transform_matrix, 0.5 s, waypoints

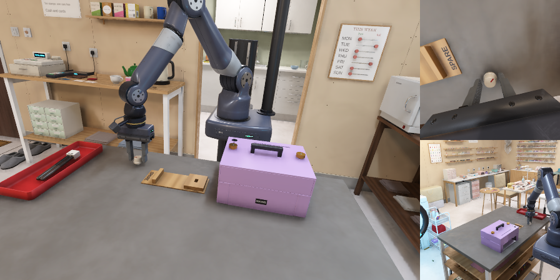R 421 -283 898, 0 1 -100, 1 -100 -1, 40. Base. Camera 1094 84 1290, -91 -16 -39, -20 98 6
matrix: 1.000 0.015 -0.003 0.421 0.015 -1.000 0.007 -0.283 -0.003 -0.007 -1.000 0.898; gripper: 0.040
base: 0.000 0.000 0.000

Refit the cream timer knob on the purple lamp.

matrix: 1.000 0.015 -0.003 0.422 0.015 -1.000 0.007 -0.283 -0.003 -0.007 -1.000 0.897; gripper: 0.011
